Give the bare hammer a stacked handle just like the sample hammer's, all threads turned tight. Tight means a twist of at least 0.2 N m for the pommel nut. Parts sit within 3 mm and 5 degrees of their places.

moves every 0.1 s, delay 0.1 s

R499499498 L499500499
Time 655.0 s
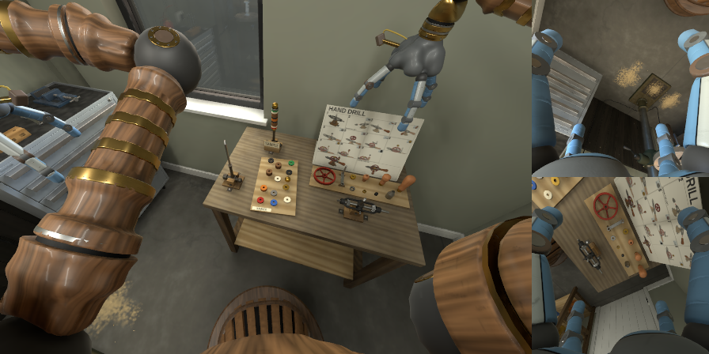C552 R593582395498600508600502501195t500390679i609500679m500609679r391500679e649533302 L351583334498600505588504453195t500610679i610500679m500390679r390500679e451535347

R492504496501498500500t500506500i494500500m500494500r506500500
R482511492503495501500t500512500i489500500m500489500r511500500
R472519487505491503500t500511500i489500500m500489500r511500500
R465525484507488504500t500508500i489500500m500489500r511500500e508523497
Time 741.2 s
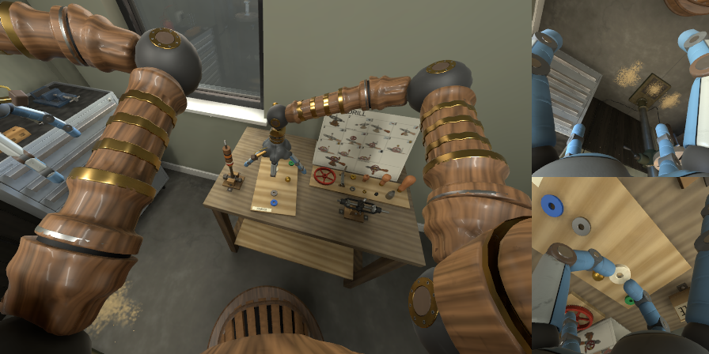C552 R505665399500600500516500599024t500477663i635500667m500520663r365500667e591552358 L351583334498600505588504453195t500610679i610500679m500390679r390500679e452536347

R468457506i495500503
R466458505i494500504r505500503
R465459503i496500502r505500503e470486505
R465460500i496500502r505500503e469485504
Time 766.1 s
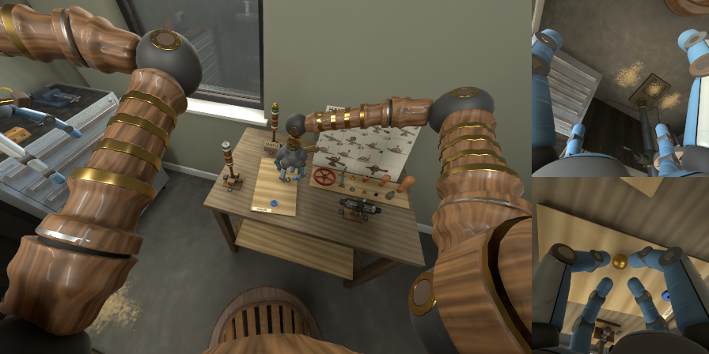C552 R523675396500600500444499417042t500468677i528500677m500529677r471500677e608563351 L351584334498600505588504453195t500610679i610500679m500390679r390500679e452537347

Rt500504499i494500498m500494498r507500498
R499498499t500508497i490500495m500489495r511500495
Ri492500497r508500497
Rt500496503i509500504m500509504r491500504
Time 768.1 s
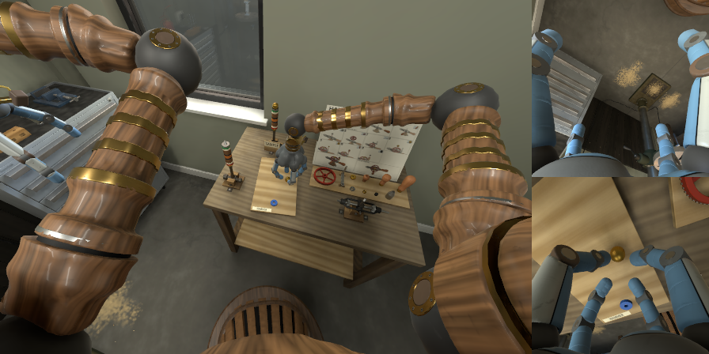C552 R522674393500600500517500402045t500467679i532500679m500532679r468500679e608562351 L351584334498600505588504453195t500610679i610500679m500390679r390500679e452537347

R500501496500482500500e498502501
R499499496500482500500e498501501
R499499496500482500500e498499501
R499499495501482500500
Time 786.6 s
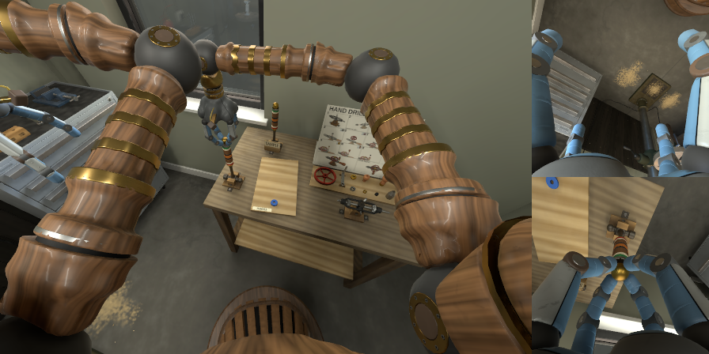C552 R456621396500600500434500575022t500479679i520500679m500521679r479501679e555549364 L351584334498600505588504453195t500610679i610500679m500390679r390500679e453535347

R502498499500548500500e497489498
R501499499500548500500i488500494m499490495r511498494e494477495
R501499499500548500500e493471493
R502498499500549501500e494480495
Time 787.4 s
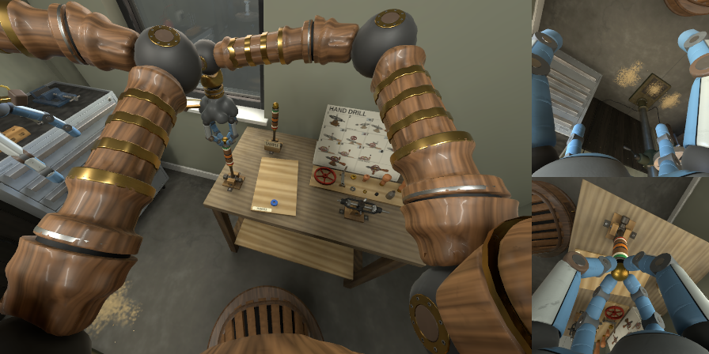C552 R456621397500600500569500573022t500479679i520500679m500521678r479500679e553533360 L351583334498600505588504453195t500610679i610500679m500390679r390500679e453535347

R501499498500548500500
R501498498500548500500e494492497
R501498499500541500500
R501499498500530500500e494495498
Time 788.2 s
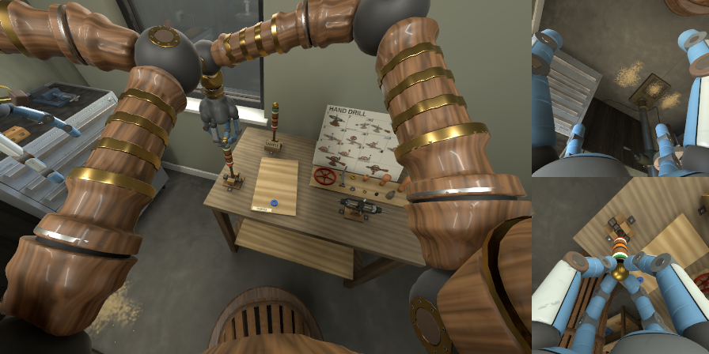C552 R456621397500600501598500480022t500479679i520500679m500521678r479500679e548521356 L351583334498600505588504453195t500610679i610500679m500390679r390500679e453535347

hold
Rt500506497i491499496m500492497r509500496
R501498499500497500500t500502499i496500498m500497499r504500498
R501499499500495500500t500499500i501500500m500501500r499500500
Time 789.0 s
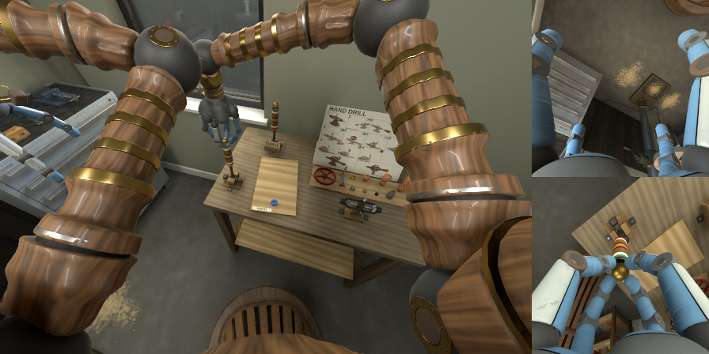C552 R456621397500600500600500493026t500477679i523500680m499523679r477500679e548522356 L351583334498600505588504453195t500610679i610500679m500390679r390500679e453535347

R501500498500466500500m501504500r496500500e509530512
R501500498500455500500i503500500r497500500e516553518
R502500500500451500500e515564518
R502500501500452500500e507550512
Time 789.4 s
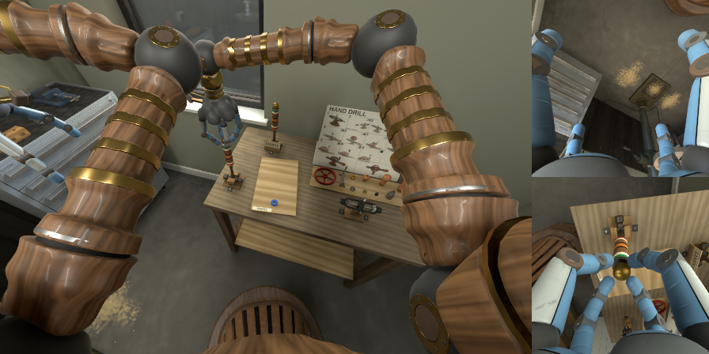C552 R456621396500600500588500547034t500473679i527500679m500527679r473500679e553533360 L351584334498600505588504453195t500610679i610500679m500390679r390500679e453535347

R502500500500453500500
R501499498500453500500
R500499497500452500500e499508501
R500499499500452500500
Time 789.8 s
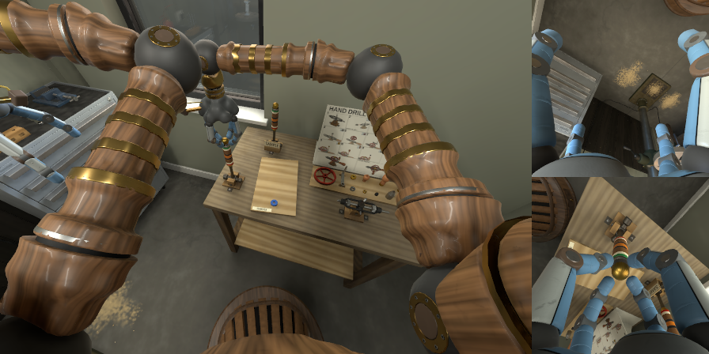C552 R456621396500600500535500594035t500473679i527500679m500527679r473500679e556547363 L351583334498600505588504453195t500610679i610500679m500390679r390500679e453535347

R501499500500453500500e497507501
R501500499500453500500
R501499499501453500500e498506501
R501499499501453500500
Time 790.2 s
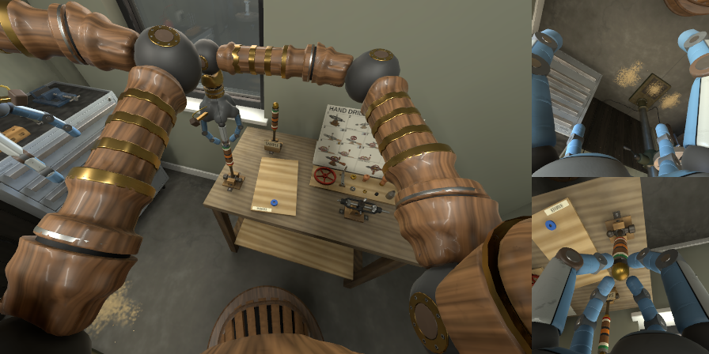C552 R456621396500600500464500593035t500473679i527500679m500527679r473500679e556549364 L351583334498600505588504453195t500610679i610500679m500390679r390500679e453535347

R501499499500453500500e497506501
R501500498500452500500
R501499499500452500500e496506501
R502499499500453499500
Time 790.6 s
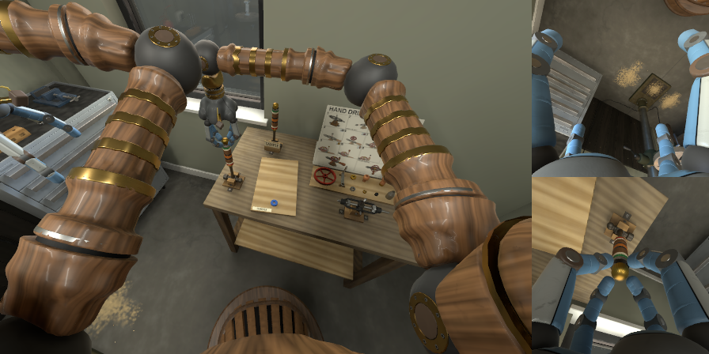C552 R456622396499600500411500546035t500473679i527500679m500527679r473500679e556551364 L351584334498600505588504453195t500610679i610500679m500390679r390500679e453535347

R501499499501453500500e496505501
R501499499501453500500
R501499499500453500500e499504500
R501499498500453500500
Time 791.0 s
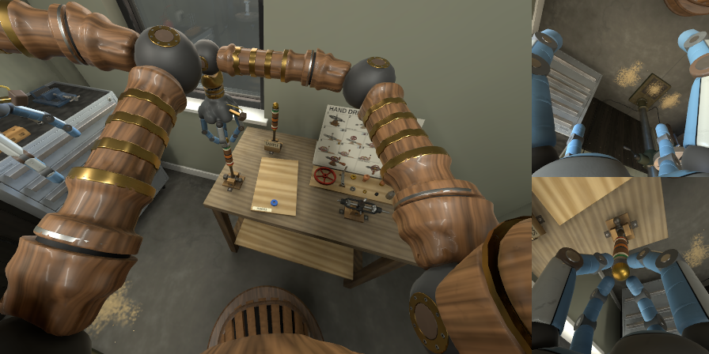C552 R456621397500600500403500476035t500473679i527500679m500527679r473500679e556553364 L351583334498600505588504453195t500610679i610500679m500390679r390500679e453535347

R501499499500452500500e499504500
R501499499500452500500
R501499499501453500500
R501500499501453500500e499503500
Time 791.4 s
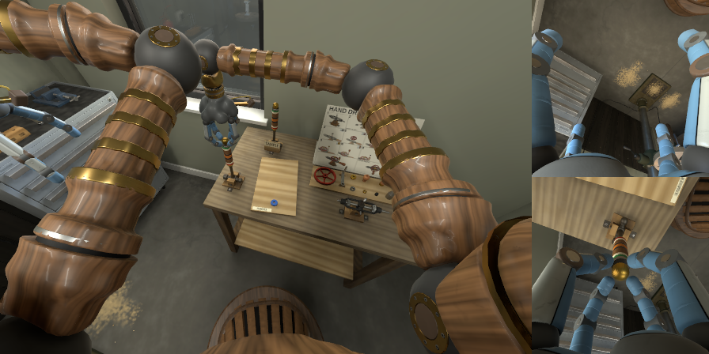C552 R456621397500600500443500418035t500473679i527500679m500527679r473500679e555554364 L351584334498600505588504453195t500610679i610500679m500390679r390500679e453535347

R501499499500453500500
R501498499500453500500
R501500499500453500500e499503500
R501499499500452500500
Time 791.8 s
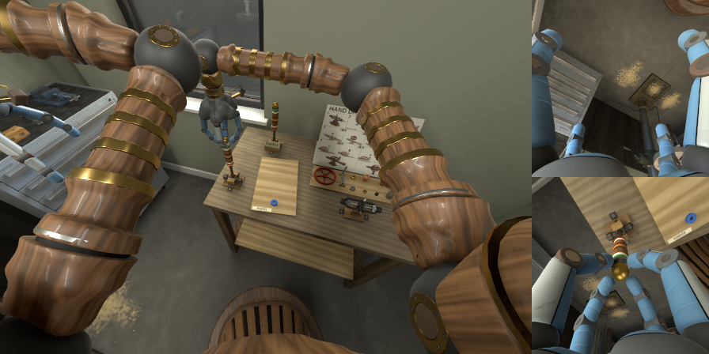C552 R456621397500600500512500401035t500473679i527500679m500527679r473500679e555556365 L351583334498600505588504453195t500610679i610500679m500390679r390500679e453535347

R501498499500452500500
R501499498500455500500e499504500
R501500498501461501500
R501500499501470501500
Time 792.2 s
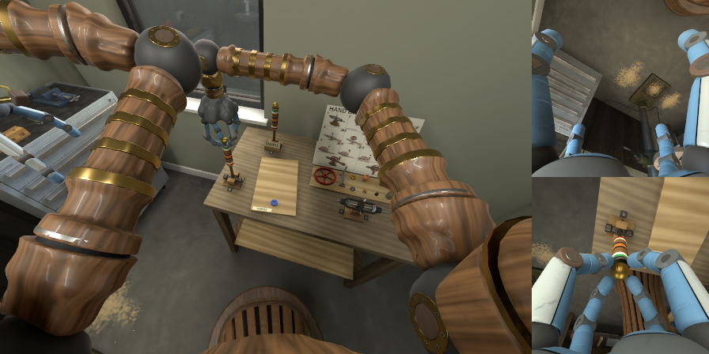C552 R456621396500600500573500431035t500473679i527500679m500527679r473500679e555557365 L351584334498600505588504453195t500610679i610500679m500390679r390500679e453535347

R501500499500484500500
R501499499
hold
hold
R501499499500501500500t500504500i495500500m500496500r504500500
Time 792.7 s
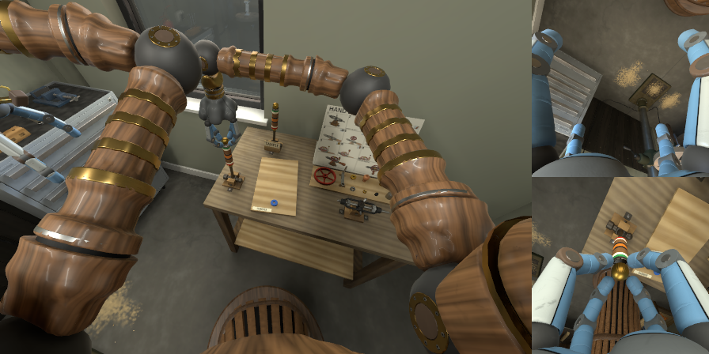C552 R456621396500600500585500448035t500473679i527500679m500527679r473500679e555558365 L351584334498600505588504453195t500610679i610500679m500390679r390500679e453535347

R501498499500502500500t500505500i494500500m500495500r505500500
R501498499500502500500t500505500i494500500m500494500r505500500
R501499499500503500500t500505500i494500500m500494500r505500500
R501499499500506500500t500505500i494500500m500494500r505500500e498499500
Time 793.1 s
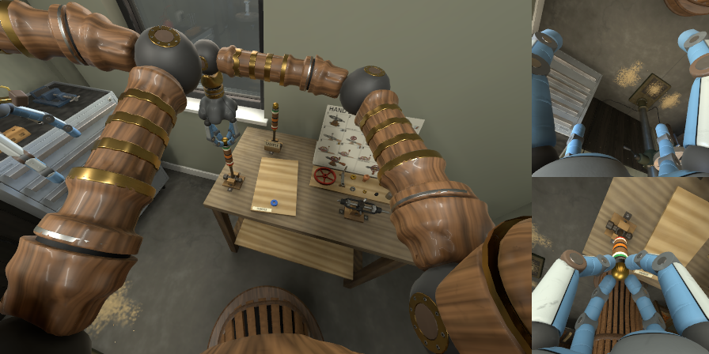C552 R456621397500600500584500446026t500477679i522500679m500523679r477500679e555558365 L351584334498600505588504453195t500610679i610500679m500390679r390500679e453535347

R501499499500509500500t500501499i497500498m500497499r502500499
R501500499500518500500t500504497i492500495m500493495r506500496
R501500499500529500500t500507496i488500493m499489493r511499494e500500499
R501499499501538500500t500508496m499489494
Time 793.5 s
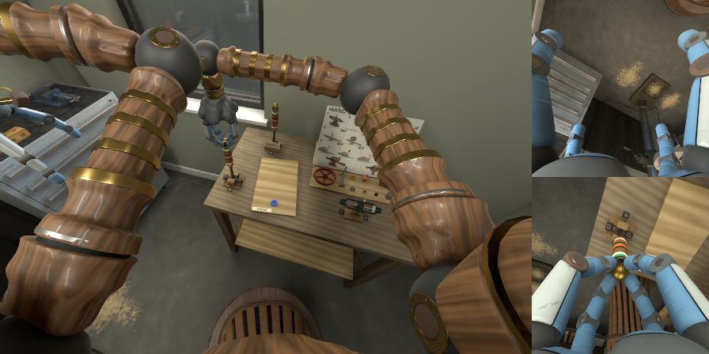C552 R456622397500600500574500433022t500479679i521500680m501521679r479501679e555558365 L351584334498600505588504453195t500610679i610500679m500390679r390500679e453536347

R501499499500543500500r510499495e498499500
R501499499500545500500
R501499499500546500500t500506497e498499500
R501499499500546500500
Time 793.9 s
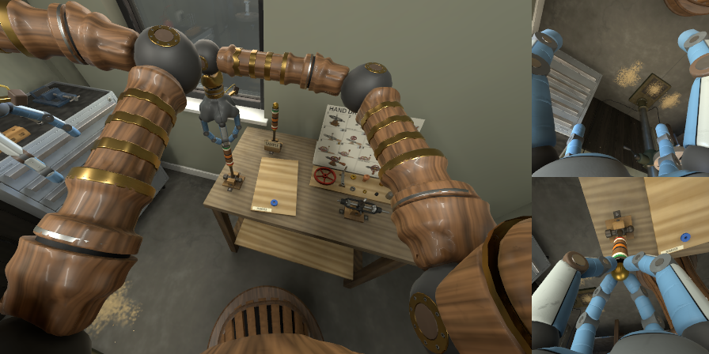C552 R456621397500600500521500402021t500479679i520500679m500520679r479501679e555556365 L351583334498600505588504453195t500610679i610500679m500390679r390500679e453535347

R501499499500546500500e498499500
R501499499500546500500
R501499499500546500500e500497499
R501499499500546500500
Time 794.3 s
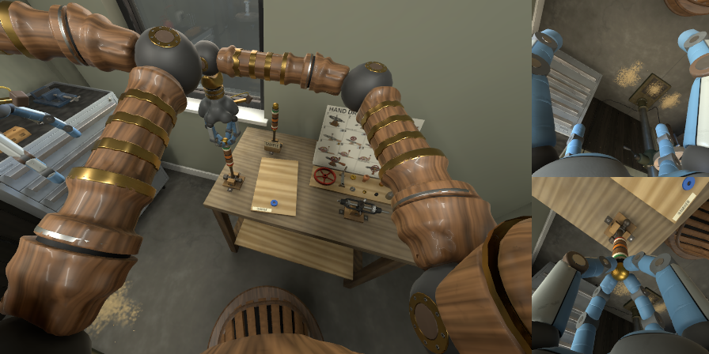C552 R456622397500600500453500412021t500479679i520500679m500520679r479501679e555556364 L351584334498600505588504453195t500610679i610500679m500390679r390500679e453536347

R501499499500547500500
R501499499500548500500e497497500
R501499499500548500500
R501499499500548500500i489501494r510498495e497498500
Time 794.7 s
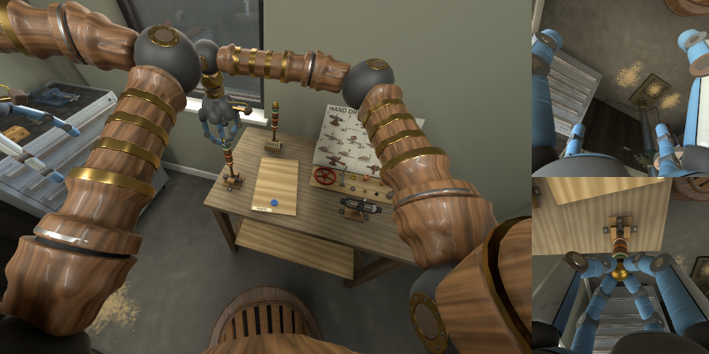C552 R456621396500600500407500464021t500479679i520500679m500520679r479501679e555553364 L351583334498600505588504453195t500610679i610500679m500390679r390500679e452535347

R501499499500548500500
R502499499500548500500e498498500
R502499499500549500500
R502499499500549500500e500496499
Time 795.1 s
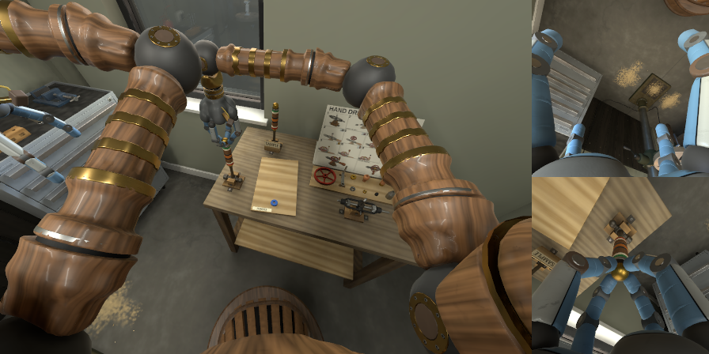C552 R456622396500600500407500536021t500479679i520500679m500520679r479500679e555552364 L351584334498600505588504453195t500610679i610500679m500390679r390500679e453535347

R502499499500548500500
R502499499500548500500e497498500
R502499499500548500500
R502499499500548501500e500494499
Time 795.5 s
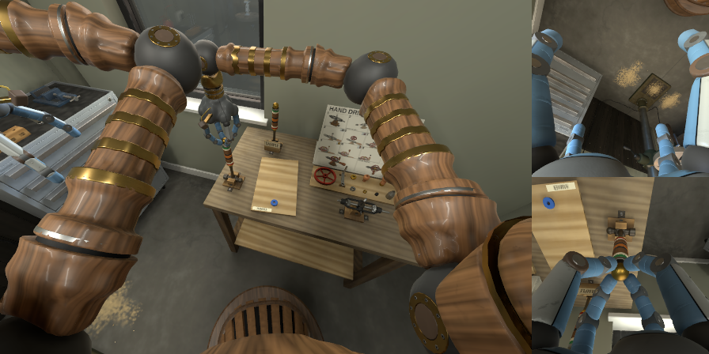C552 R456622397500600500455500589021t500479679i520500679m500520679r479500679e555550364 L351584334498600505588504453195t500610679i610500679m500390679r390500679e453535347

R502499499500548501500e498486498
R502499499500548500500
R501499499500548500500e496493499
R501499498500548500500
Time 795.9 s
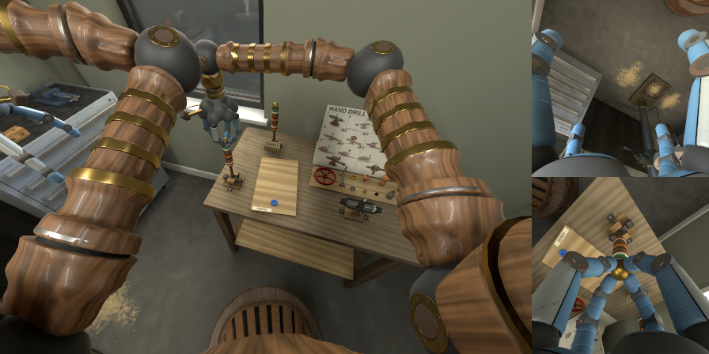C552 R456622397500600500526500597021t500479679i520500679m500520679r479500679e555545363 L351583334498600505588504453195t500610679i610500679m500390679r390500679e453535347

R502499498500548500500e497494499
R502499498500548500500
R501499498500548500500e496495499
R501499498500547500500e495488497
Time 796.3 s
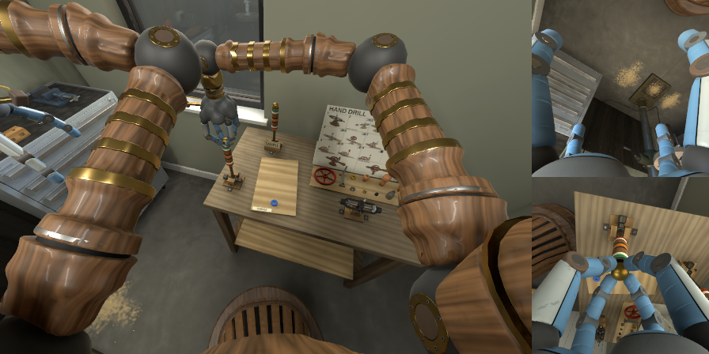C552 R456622397500600500584500554021t500479679i520500679m500520679r479500679e555542362 L351584334498600505588504453195t500610679i610500679m500390679r390500679e453535347

R501499498501542500500
R501499498501533500500e496492498
R501498499500519501500
hold
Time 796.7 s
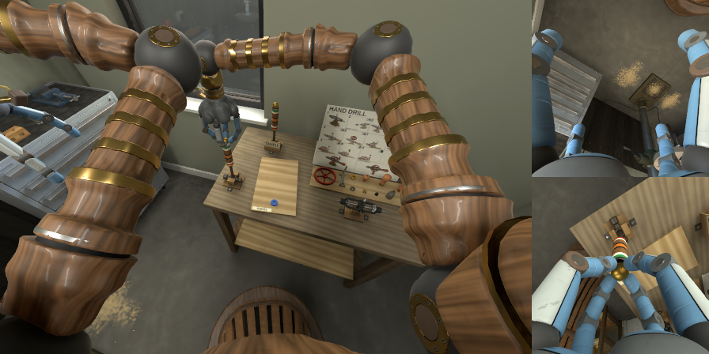C552 R456622397500600500600500495021t500479679i520500679m500520679r479500679e554536361 L351583334498600505588504453195t500610679i610500679m500390679r390500679e453535347

hold
Ri491502496m499492496r508500496
Rt500505498i493502497m499493497r507500497
hold
R501498498i492501496
hold
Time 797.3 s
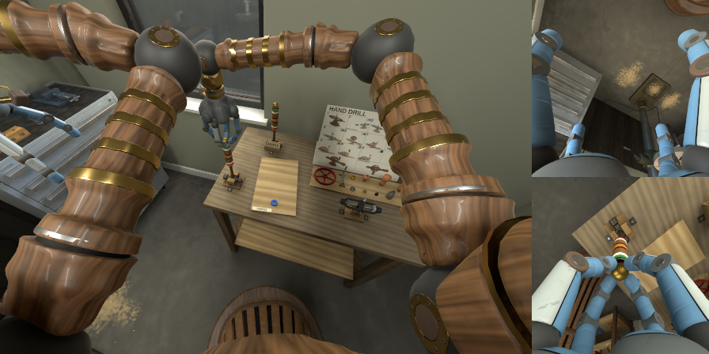C552 R456621397500600500599500490022t500479679i520501679m500521679r479500679e554536361 L351584334498600505588504453195t500610679i610500679m500390679r390500679e453535347

hold
R501498498500497500500t500502499i496500498m500496498r504500498
R501498498500494500500t500499500i500500501m500499500r501500500
R501499498500493500500i501500500m500501500r499500500
R501499499500492500500t500499500i501500500m500502500r498500500
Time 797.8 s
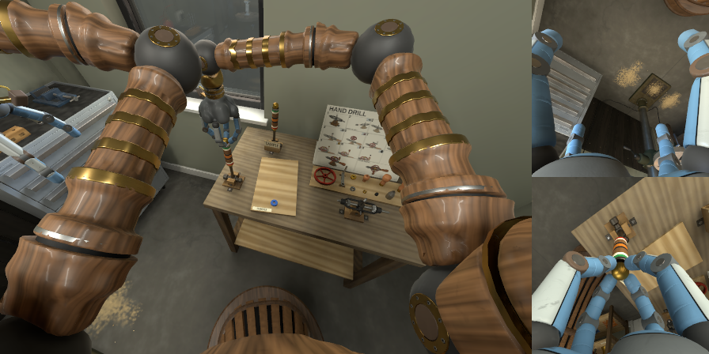C552 R456621396500600500600500495024t500478679i522501680m500521680r478500679e554536361 L351584334498600505588504453195t500610679i610500679m500390679r390500679e453535347

R501499499500487500500t500498500i502500499r497500500
R501499499500479500500t500497500i502500499m500503500r497500500
R501499499500468500500t500495500i506499499m500505500r496500500e500526506
R501499499500458500500t500497500i504499500
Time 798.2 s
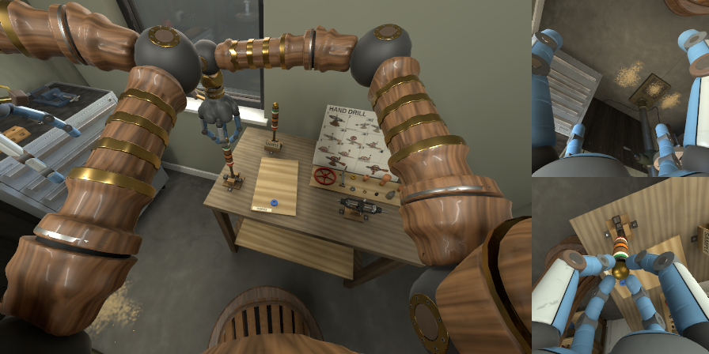C552 R456621397500600500598500522029t500475679i524501679m500524679r476500679e554538362 L351584334498600505588504453195t500610679i610500679m500390679r390500679e453535347

R502501500500454500500
R501499500501454500500
R501499498500454500500e497510502
R501499498500453500500
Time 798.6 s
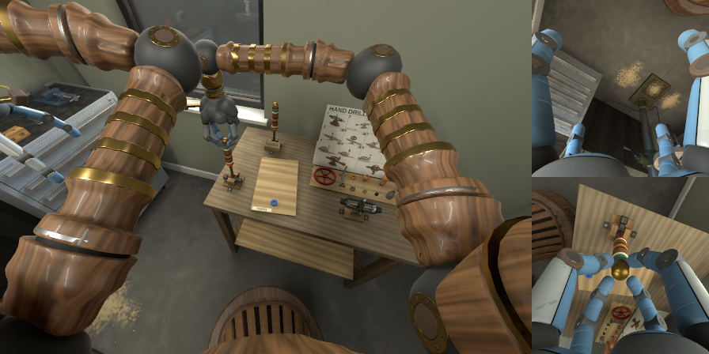C552 R456621396500600500562500579035t500473679i527500679m500528680r473500679e555547363 L351583334498600505588504453195t500610679i610500679m500390679r390500679e452535347

R501499499500453500500e498507501
R501500499500454500500
R501499499500454500500e497507501
R501500499501453500500
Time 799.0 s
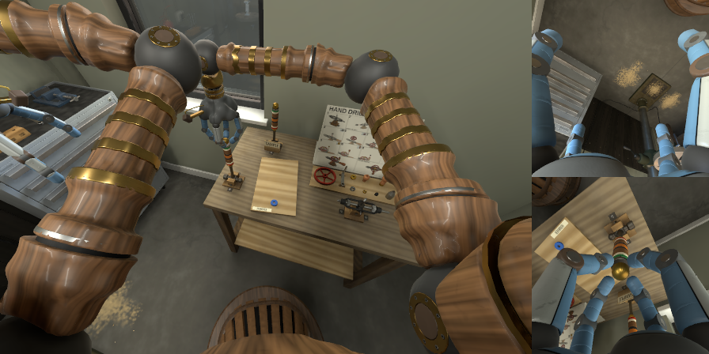C552 R456621396500600500495500600035t500473679i527500679m500528680r473500679e555549364 L351584334498600505588504453195t500610679i610500679m500390679r390500679e453535347

R501499499501453500500e497506501
R501499499500454500500
R501499499500454500500e496505501
R501500499500453500500
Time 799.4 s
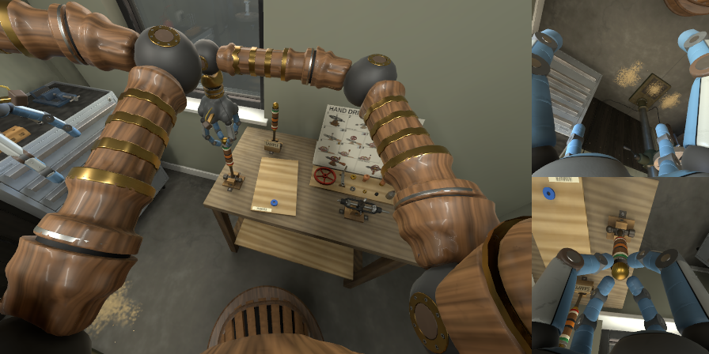C552 R456621397500600500431500572035t500473679i527500679m500528680r473500679e556552364 L351583334498600505588504453195t500610679i610500679m500390679r390500679e453535347

R501499499500453500500e498503500
R501499499500454500500
R501498499501454500500
R501499499501453500500e497505501
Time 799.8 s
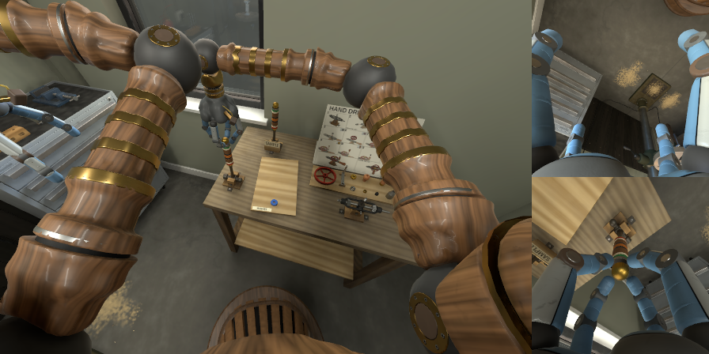C552 R456621397500600500400500510035t500473679i527500679m500528680r473500679e556553364 L351583334498600505588504453195t500610679i610500679m500390679r390500679e453535347

R501499499500453500500
R501499498500454500500e498502500
R501500498500454500500
R501499499501453500500
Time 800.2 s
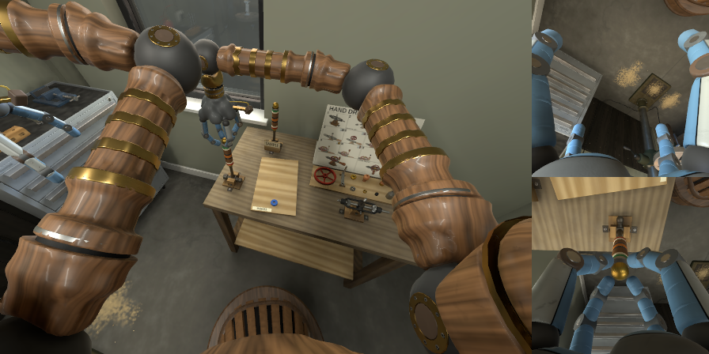C552 R456621396500600500418500442035t500473679i527500679m500528680r473500679e556554364 L351583334498600505588504453195t500610679i610500679m500390679r390500679e452535347

R501499499501453500500e497505501
R501499499500454500500
R501499499500454500500e498502500
R501500499500453500500
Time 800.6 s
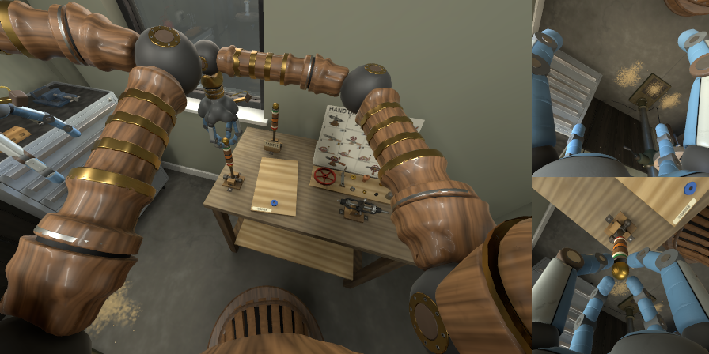C552 R456621396500600500476500403035t500473679i527500679m500528680r473500679e555556365 L351584334498600505588504453195t500610679i610500679m500390679r390500679e453535347

R501499499501453500500e499502500
R501499499501454500500
R502499499500454500500e499502500
R501499498500455500500
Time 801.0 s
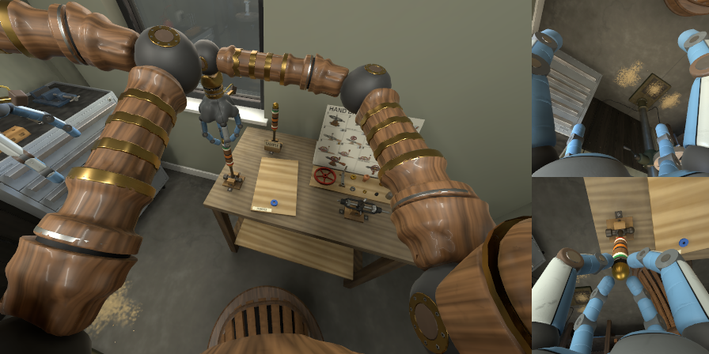C552 R456621397500600500545500411035t500473679i527500679m500528680r473500679e555557365 L351583334498600505588504453195t500610679i610500679m500390679r390500679e453535347

R501499499500460500500
R501499499500468500500
R501499499500483500500e498501500
R501499499500495500500
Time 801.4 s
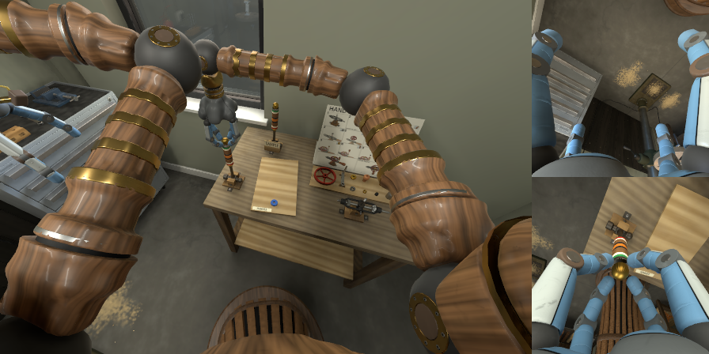C552 R456621396500600500585500447035t500473679i527500679m500528680r473500679e555558365 L351583334498600505588504453195t500610679i610500679m500390679r390500679e453535347

R501499499
hold
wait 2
R501500499
hold
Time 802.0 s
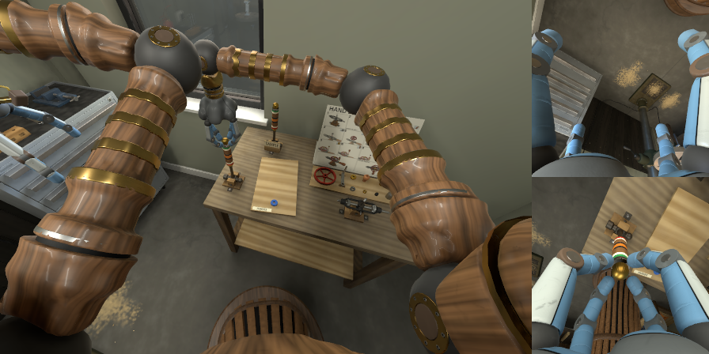C552 R456621397500600500585500448035t500473679i527500679m500528680r473500679e555558365 L351584334498600505588504453195t500610679i610500679m500390679r390500679e453535347

hold
Rt500502500i498500500m500498500r501500500
R501499499500501501500t500506500i494500500m500493500r506500500
R501499499500502501500
R502499499500502500500t500506499i494500499m500493499r506500499
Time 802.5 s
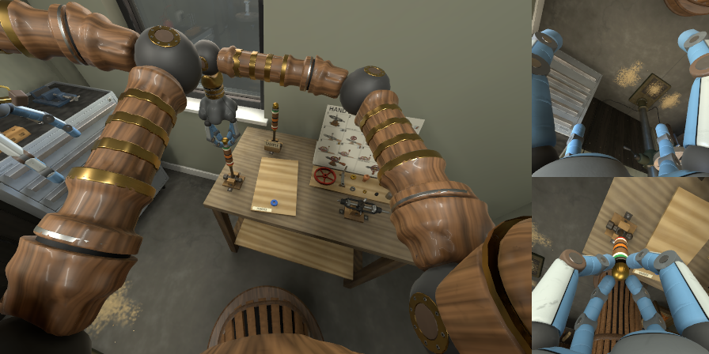C552 R456622397500600500585500447028t500477679i524500680m500524680r476500679e555558365 L351584334498600505588504453195t500610679i610500679m500390679r390500679e453535347

R502499499500503500500t500506499i493500499m500493499r506500499
R501499499501505500500t500501499i497500499m500498499r501500499
R501499499501509500500t500504497i495500497m500494496r505500497
R501500499500519500500t500507496i491500495m500489494r510500495e497499500
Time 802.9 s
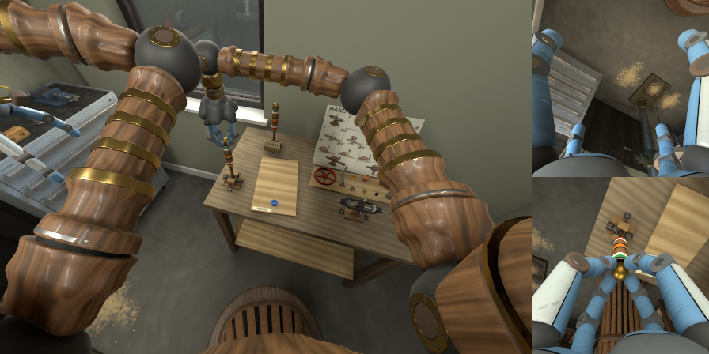C552 R456621397500600500581500442023t500479680i521500680m500521680r478500679e556558365 L351584334498600505588504453195t500610679i610500679m500390679r390500679e453535347

R501499498500529500500t500506497i493501496m499491495r509499496
R501499498500538500500i493501496
R501499499500544500500t500507497i491501495m499489495r510499495e497499500
R501499499500547500500i490501495
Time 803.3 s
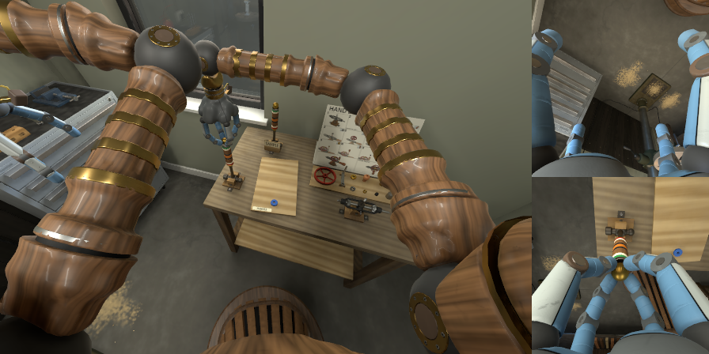C552 R456622396500600500545500411021t500479679i520500679m500520679r479500679e556557365 L351583334498600505588504453195t500610679i610500679m500390679r390500679e453535347

R501499499500548500500m499488494e497499500
R502499499500548500500
R501499499500547500500t500507496r511499495e498500500
R501499499500547500500e500498499
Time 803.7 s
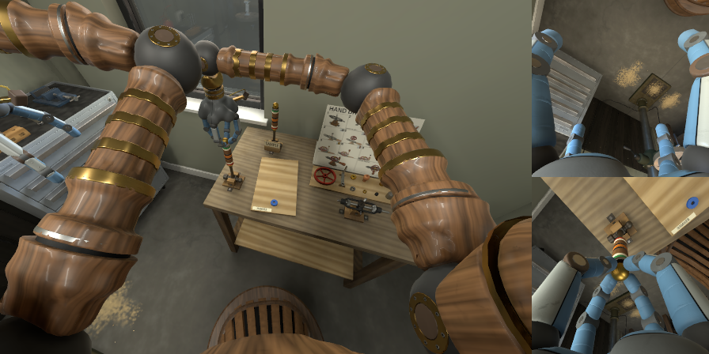C552 R456622397500600500474500403021t500480679i520500679m500520679r479500679e555556365 L351583334498600505588504453195t500610679i610500679m500390679r390500679e453535347

R501499499500548500500
R501498499500548500500e497499500
R501499499500547500500
R502499499500547501500e500497500
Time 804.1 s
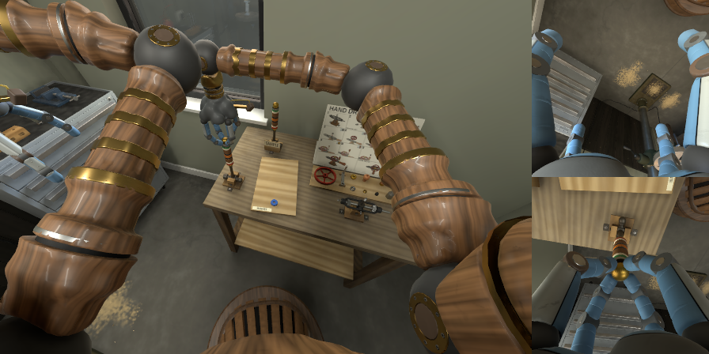C552 R456622396500600500417500445021t500480679i520500679m500520679r479500679e555555364 L351583334498600505588504453195t500610679i610500679m500390679r390500679e453535347

R502499499500548501500
R501499499500548500500e496498500
R501499499500547500500
R501499499500547500500e497499500
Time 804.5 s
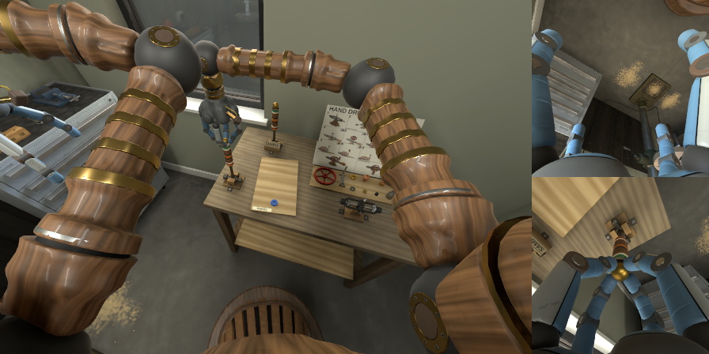C552 R456622397500600500401500514021t500480679i520500679m501520679r480500679e556553364 L351583334498600505588504453195t500610679i610500679m500390679r390500679e452535347

R502499499499548500500
R502499499500548500500t500507497i490502495m498488494r510498494e497498500
R502499499500547500500e500495499
R502499499500547501500
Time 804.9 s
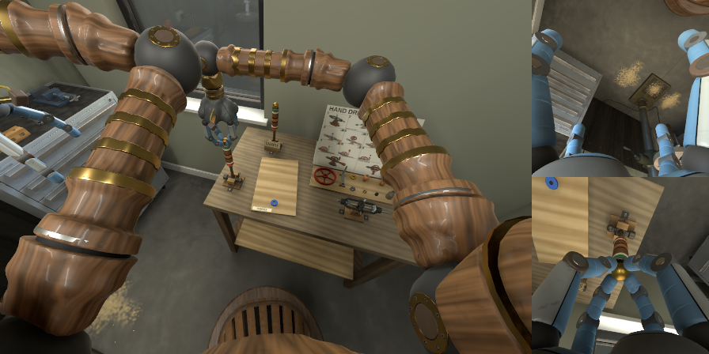C552 R456622396500600500435500576021t500480679i520500679m500520679r480500679e555552364 L351584334498600505588504453195t500610679i610500679m500390679r390500679e453535347

R502499499500548501500e499498500
R502499499500548500500
R501499499500547500500e496498500
R501499499500547500500
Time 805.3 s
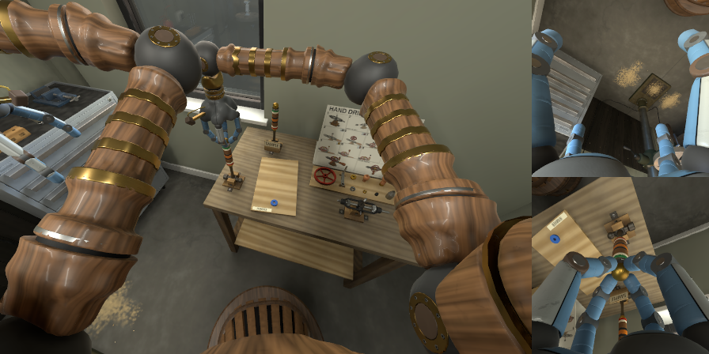C552 R456622397500600500501500600021t500480679i520500679m500520679r479500678e556550364 L351584334498600505588504453195t500610679i610500679m500390679r390500679e453535347

R502499499500547500500e498494499
R502499499500548500500e496486498
R502499498500548500500
R502499498500547500500e498490498
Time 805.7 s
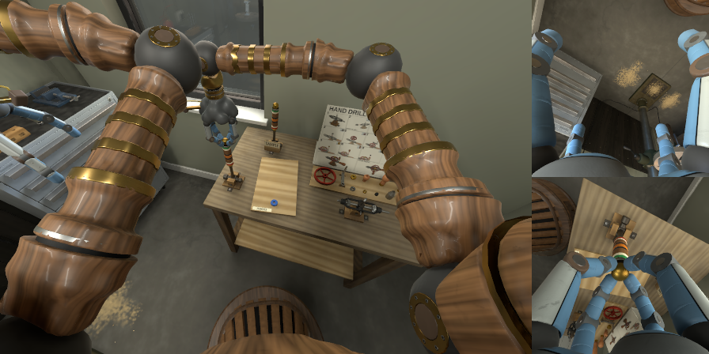C552 R456622397500600500567500574021t500479679i520500679m500520679r479500678e555546363 L351584334498600505588504453195t500610679i610500679m500390679r390500679e453535347

R501499498500547500500e495478495
R501499498500545500500e494478495
R501498498500539500500
R501498499500527500500
